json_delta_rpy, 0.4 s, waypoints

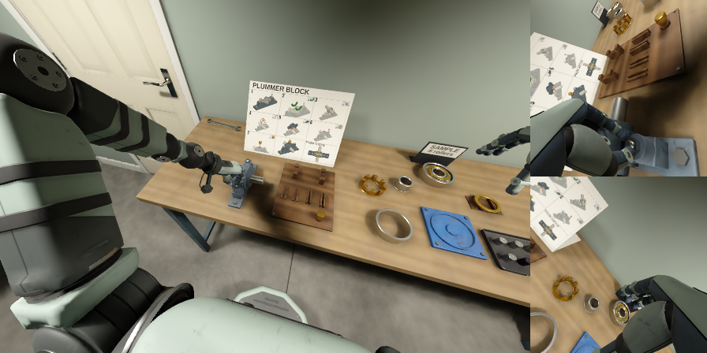R 447 -355 344, 0 0 -100, 100 0 0, 81, tips 13 -10 103, 18 89 104, 3 90 105, -11 90 102. L 455 210 90, -1 -1 -100, -69 72 0, 2, tips 11 -30 102, 13 -53 105, 6 -36 58, -8 -34 52. Base. Head 14 52. Camera 125 19 598, 60 15 -79, 25 -97 0

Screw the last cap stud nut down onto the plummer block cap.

{"right": {"position": {"x": 1.3, "y": -1.8, "z": -1.2}, "rotation": {"roll": 0.0, "pitch": 0.1, "yaw": 0.0}}, "left": {"position": {"x": -1.6, "y": -1.9, "z": -4.8}, "rotation": {"roll": 0.6, "pitch": 0.3, "yaw": 45.7}, "grip": 0.00, "thumb": {"thumb_x": 2.4, "thumb_y": -1.7, "thumb_z": 0.3}, "index": {"index_x": 0.3, "index_y": 5.8, "index_z": -1.1}, "middle": {"middle_x": 0.0, "middle_y": 0.0, "middle_z": 3.1}, "ring": {"ring_x": 0.0, "ring_y": 0.0, "ring_z": 2.0}}, "base": {"forward": 0.1, "left": 0.0, "turn_left": 0.0}}
